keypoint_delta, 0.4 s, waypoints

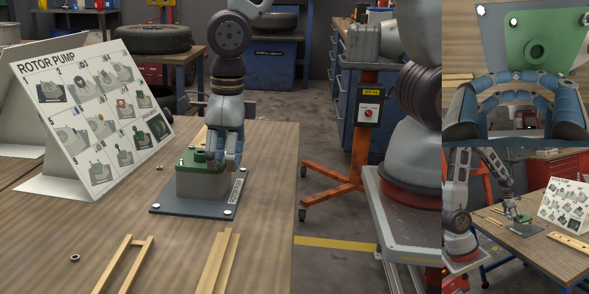R 11 330 784, -1 100 0, 20 0 98, 9, tips 18 -11 130, 18 14 129, -18 7 129, -18 -7 129. Base. Camera 405, 0 34 94, 100 -1 0

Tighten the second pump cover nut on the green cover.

R490501488488500518512500480t500504499i500496499m500496498r500505498 B500500500
